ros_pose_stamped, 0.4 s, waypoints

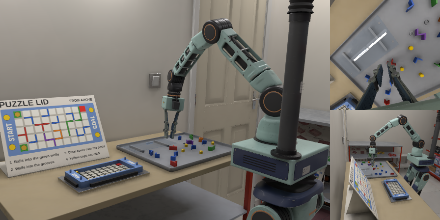R 575 9 83, 0 11 -99, -39 -91 -10, 18. Base. Camera -516 1041 459, 73 -67 -17, -67 -74 3
pose: {position: {x: 0.5754, y: 0.0086, z: 0.0825}, orientation: {x: -0.978, y: 0.201, z: 0.012, w: 0.055}}
gripper: {position: 0.0179}
base: {forward: 0.0000, left: 0.0000, turn_left: 0.000}

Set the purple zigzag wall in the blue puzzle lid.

pose: {position: {x: 0.5973, y: -0.1450, z: 0.0635}, orientation: {x: -0.966, y: 0.257, z: 0.000, w: -0.004}}
base: {forward: -0.0002, left: -0.0001, turn_left: 0.000}
